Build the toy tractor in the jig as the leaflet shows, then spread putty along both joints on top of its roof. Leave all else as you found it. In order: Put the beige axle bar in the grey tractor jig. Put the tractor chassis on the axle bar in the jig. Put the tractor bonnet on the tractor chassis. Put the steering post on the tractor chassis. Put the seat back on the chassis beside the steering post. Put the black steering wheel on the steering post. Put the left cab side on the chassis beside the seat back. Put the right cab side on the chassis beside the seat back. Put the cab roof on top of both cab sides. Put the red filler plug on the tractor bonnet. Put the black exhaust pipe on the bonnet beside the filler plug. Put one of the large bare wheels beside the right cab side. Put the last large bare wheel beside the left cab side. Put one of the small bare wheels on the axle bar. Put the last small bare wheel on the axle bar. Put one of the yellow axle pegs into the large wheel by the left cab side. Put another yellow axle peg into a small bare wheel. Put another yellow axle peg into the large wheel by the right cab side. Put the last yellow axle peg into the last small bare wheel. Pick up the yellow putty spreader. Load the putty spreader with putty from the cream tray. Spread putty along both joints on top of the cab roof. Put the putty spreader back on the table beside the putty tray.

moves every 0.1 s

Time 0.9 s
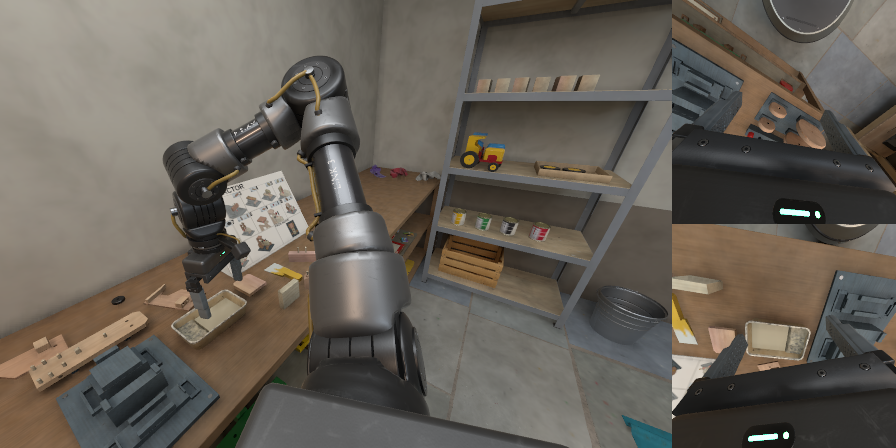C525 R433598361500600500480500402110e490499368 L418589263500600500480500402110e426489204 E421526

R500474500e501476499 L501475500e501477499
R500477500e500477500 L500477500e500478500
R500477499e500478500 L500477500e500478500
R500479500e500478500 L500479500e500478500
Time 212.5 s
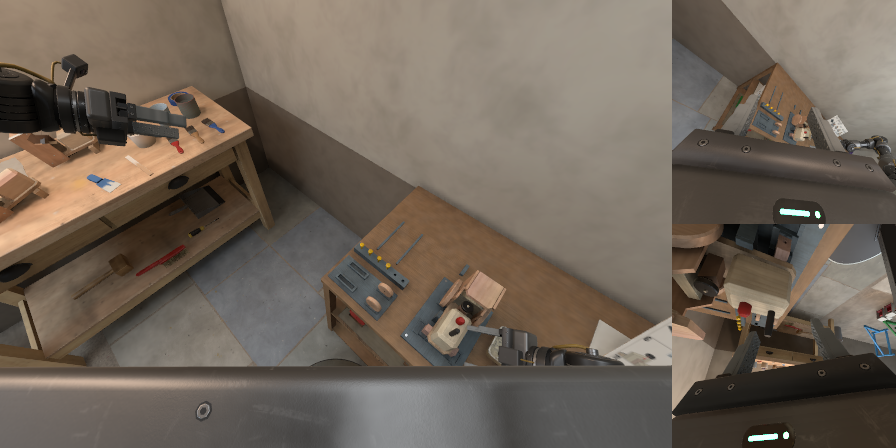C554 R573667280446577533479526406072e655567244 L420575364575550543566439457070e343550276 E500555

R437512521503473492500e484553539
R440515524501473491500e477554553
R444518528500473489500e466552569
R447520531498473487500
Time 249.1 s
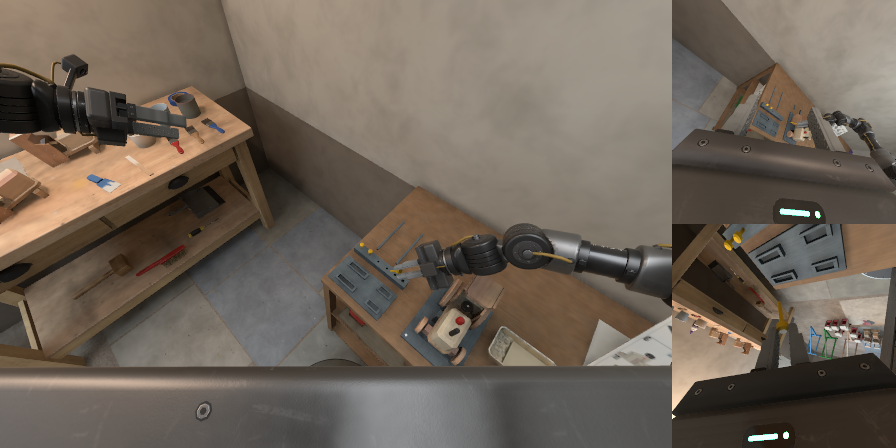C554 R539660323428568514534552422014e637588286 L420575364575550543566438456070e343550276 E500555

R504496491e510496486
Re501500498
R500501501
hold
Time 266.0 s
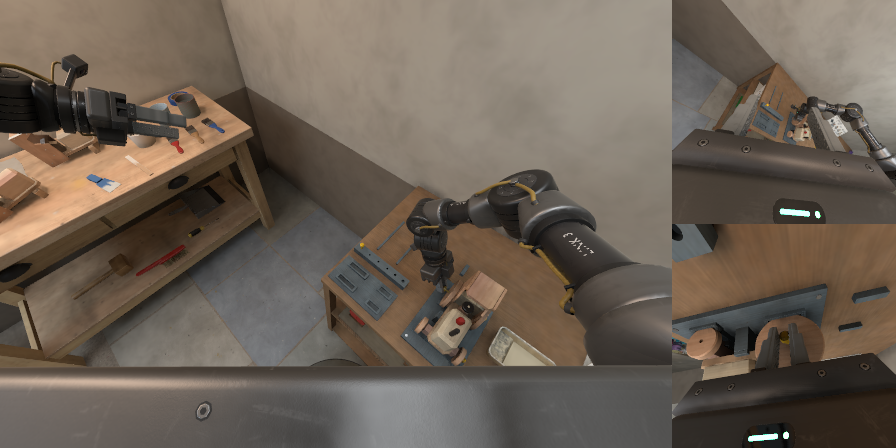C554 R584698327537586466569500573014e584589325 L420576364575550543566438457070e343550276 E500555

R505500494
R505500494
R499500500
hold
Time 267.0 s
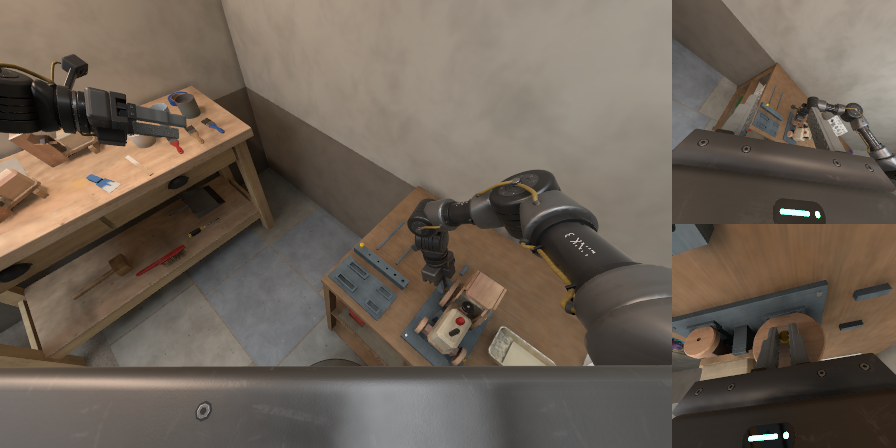C554 R585698326537586465569500573014e584589325 L420575364575550543566439457070e343550276 E500555

R503501497
R505501495
R505500495
R504500496
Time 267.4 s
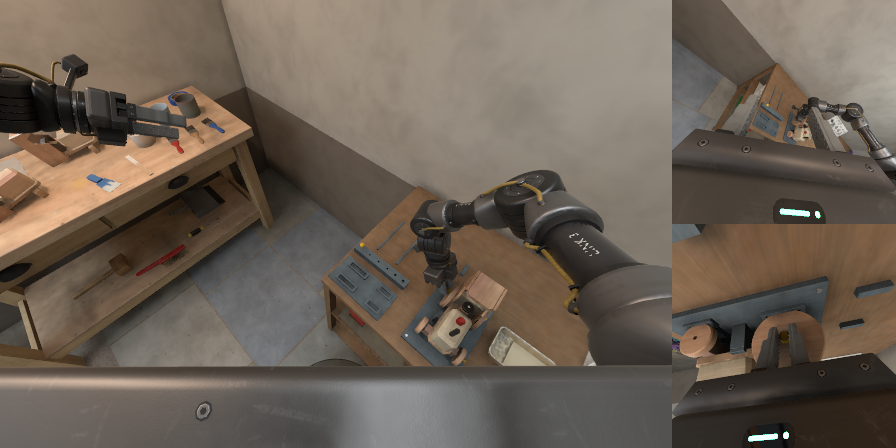C554 R586698325537586465569500573014e586589325 L420576364575550543566438457070e343550276 E500555

hold
hold
R500500500500500500500
hold
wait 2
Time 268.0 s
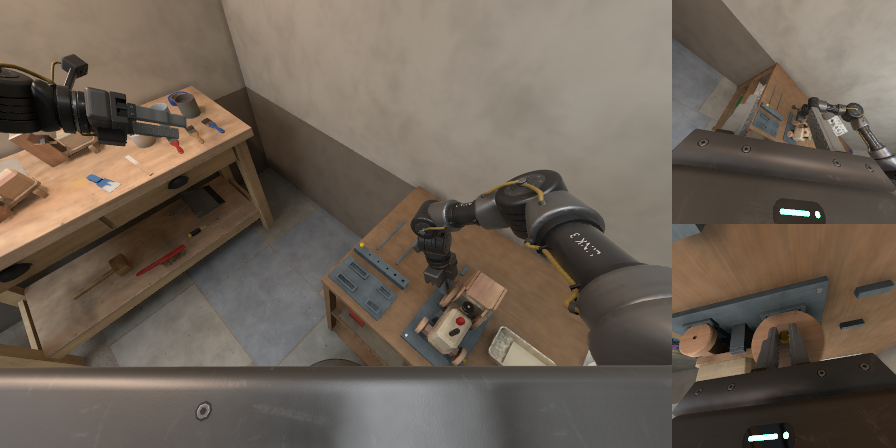C554 R586698325537586466569500573014e587589325 L420576364575550543566439457070e343550276 E500555

R500500500
hold
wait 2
R500500500500500500512
hold
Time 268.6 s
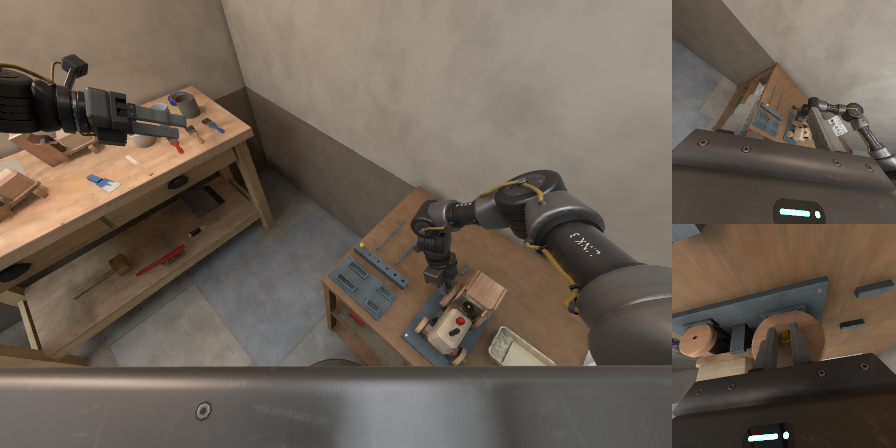C554 R586698325537586465569500573025e587589325 L420576364575550543566439457070e343550276 E500555

hold
hold
hold
R497500503
R493500506
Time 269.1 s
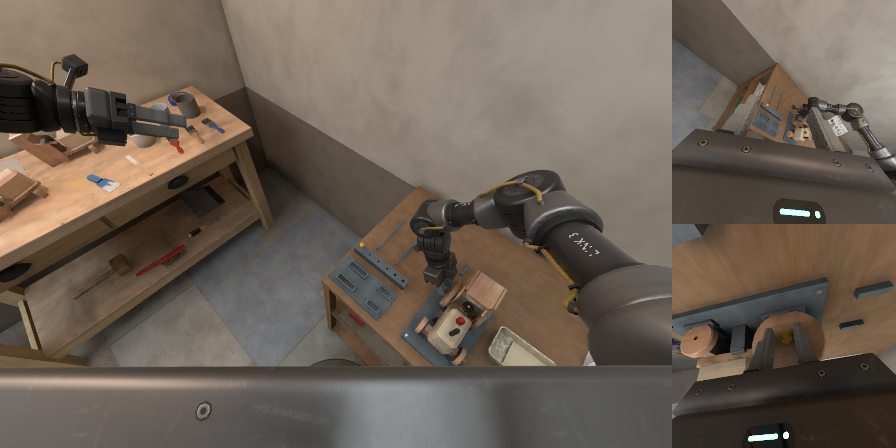C554 R585698326537586465569500572026e586589325 L420575364575550543566439457070e343550276 E500555

R488500510500500501500
R484500512501499504500
R479500515502498510500
R475499517504497517500
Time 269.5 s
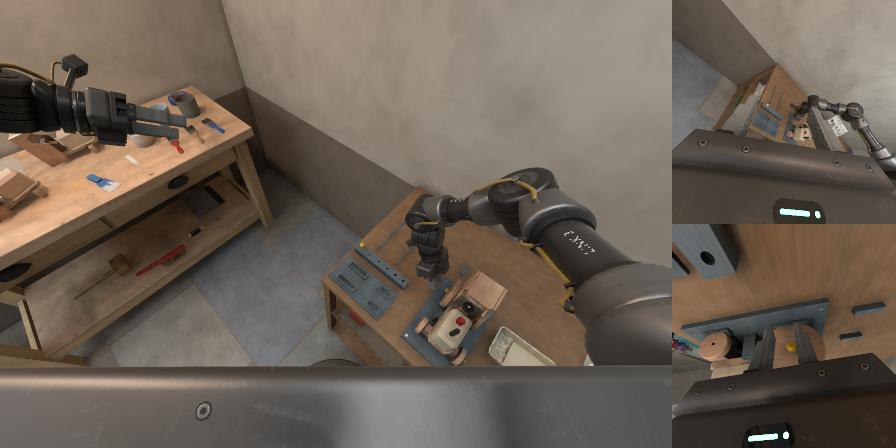C554 R578698331529590467567505574026e584588326 L420576364575550543566438457070e343550276 E500555

R469498520506496523500
R465498522507495526500
R461497524508494528500
R460496525510494528508
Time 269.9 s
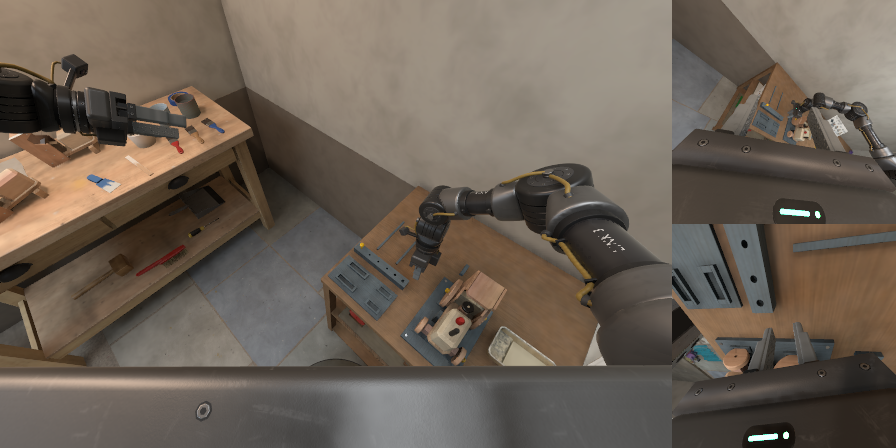C554 R564697340498597478557519580026e593584325 L420575364575550543566439456070e343550276 E500555

R459495525512494528500
R460495525512494528500
R461494524513494527500
R462494525514495526500
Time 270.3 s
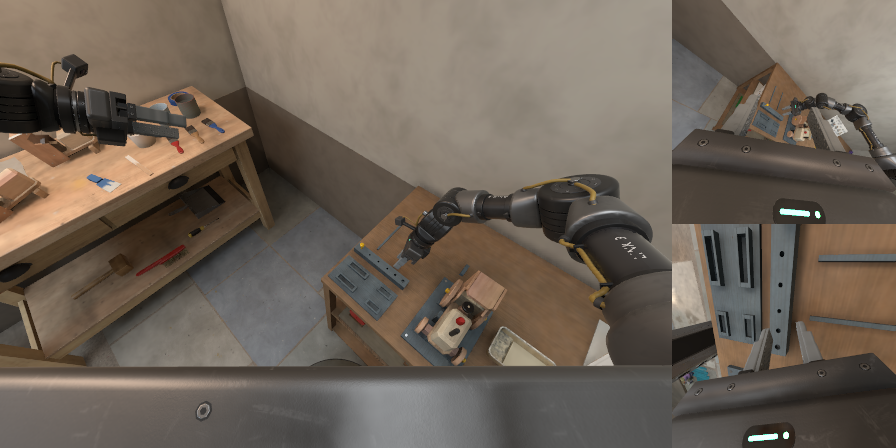C554 R548695350464593493542523588034e601586320 L420576364575550543566438457070e343550276 E500555

R461493525516495526500
R461492525516495526500
R462492524517496525500
R463491525518497524500
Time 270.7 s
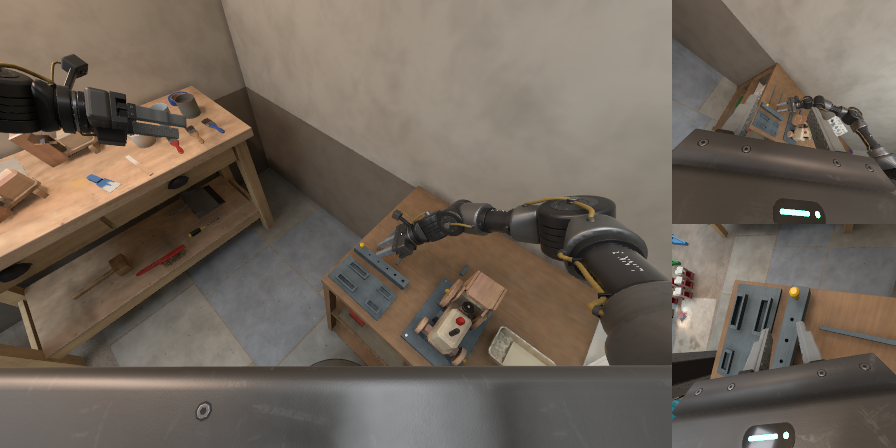C554 R533692360434575508529515594034e603593316 L420576364575550543566439457070e343550276 E500555

R465491523518498523500
R467491522517499521500
R476496516513499516500
R484500510509500511500
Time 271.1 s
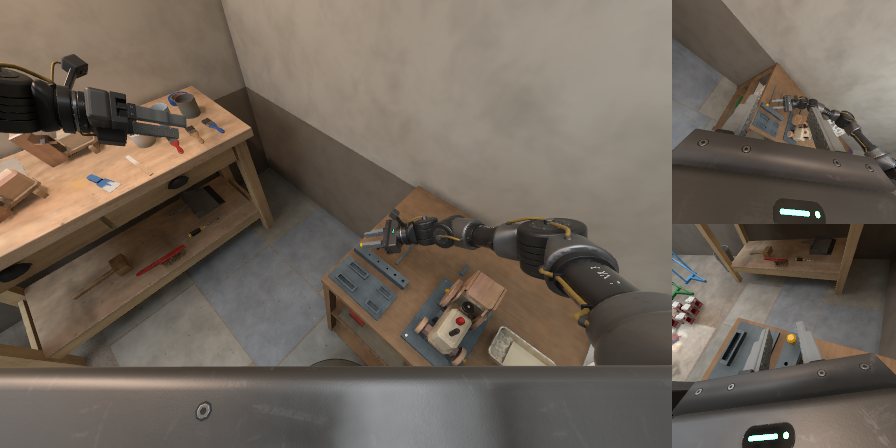C554 R521689368418553520525502597034e598604312 L420576364575550543566439457070e343550276 E500555

R492506505505500506500
R497510500
R500508500
R500504499
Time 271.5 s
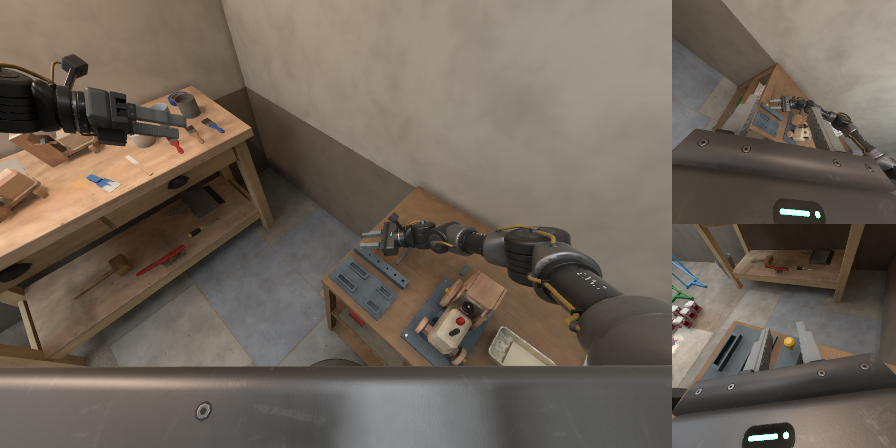C554 R520692369416550521525501597034e594609310 L420576364575550543566439457070e343550276 E500555

hold
hold
hold
R500506501
R499511502500501499500
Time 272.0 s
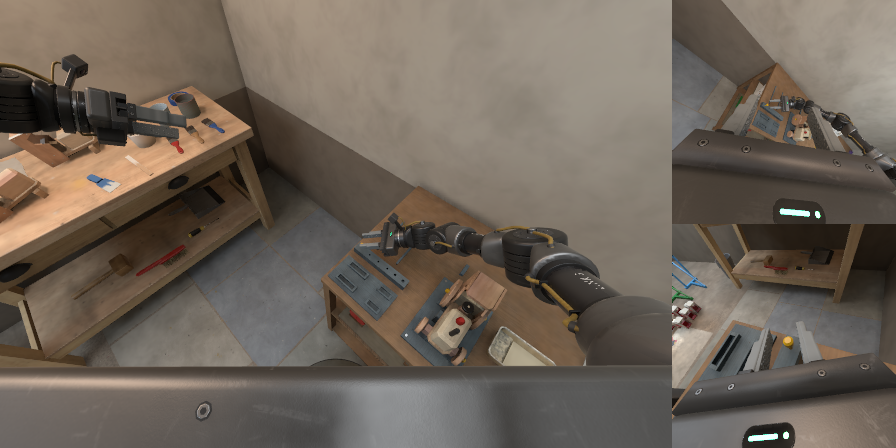C554 R520693369416550521525500597034e593609310 L420576364575550543566439457070e343550276 E500555

R499514502
R499512501
R500509499
R500506499
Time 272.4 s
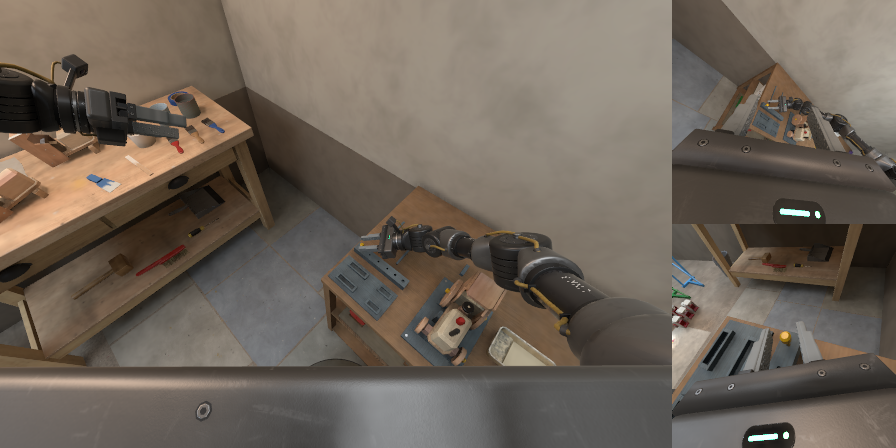C554 R520698369417551522525500597034e588613309 L420576364575550543566438457070e343550276 E500555

hold
R501501500501500500473
hold
R500500500
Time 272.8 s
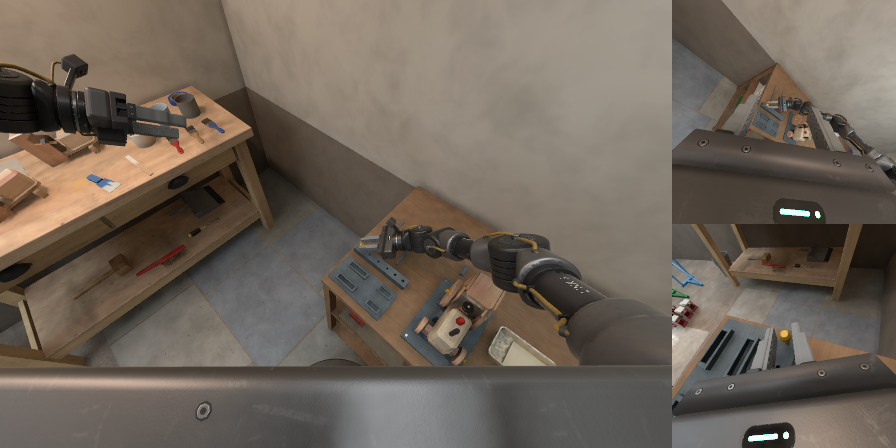C554 R520698369417550522525500597022e588613309 L420576364575550543566439457070e343550276 E500555

hold
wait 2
R500499500
R500493500
R500486500
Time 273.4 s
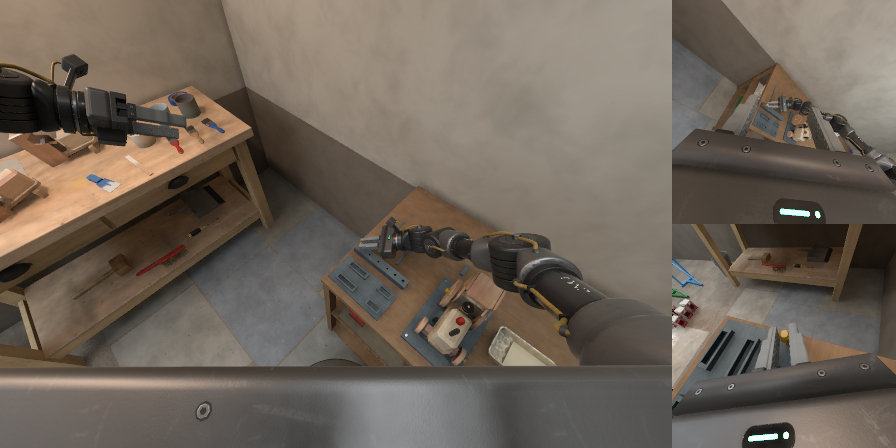C554 R520697369417550522526499597014e589613309 L420576364575550543566438457070e343550276 E500555

R501477500
R501472499499500500500
R503478495495500497500
R505489489491500493500
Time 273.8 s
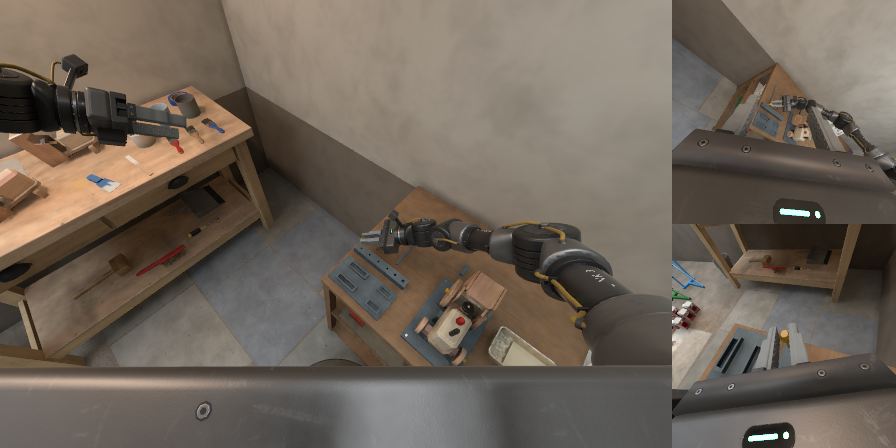C554 R520688369418552522526501597014e598605311 L420576364575550543566439456070e343550276 E500555

R509498481486500487500
R513503474482499483500
R516506469480499480500
R519507467478498479500
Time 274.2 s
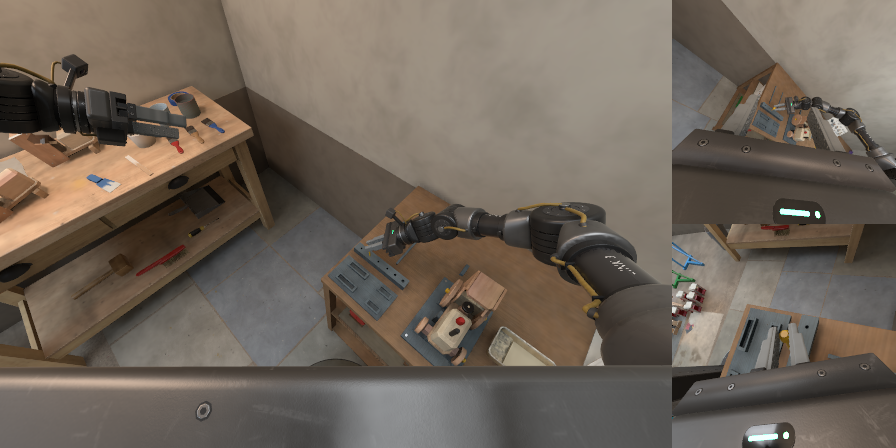C554 R525688359430571508528517594014e601596315 L420576364575550543566439457070e343550276 E500555

R520508465478498478500
R520509464478497478500
R520511463479497478500
R521511462479497478500
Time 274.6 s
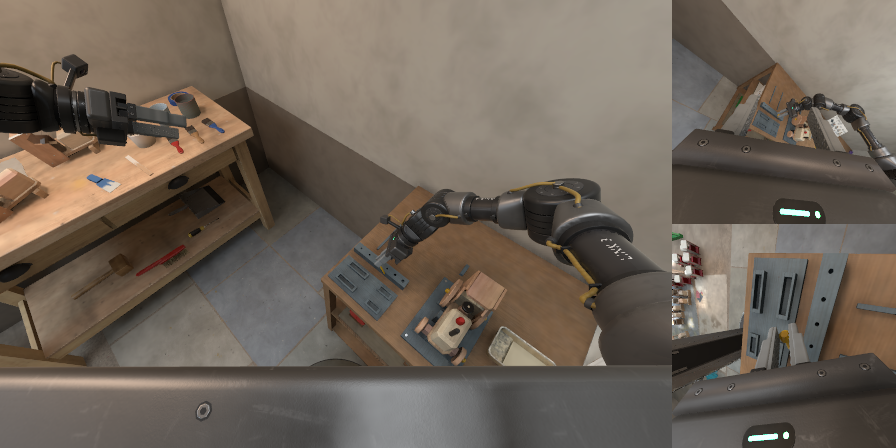C554 R533692345454587482533535588014e595589322 L420576364575550543566439457070e343550276 E500555

R521512461480498477500
R521513459480498477500
R520514458480499477500
R520515458480499477500
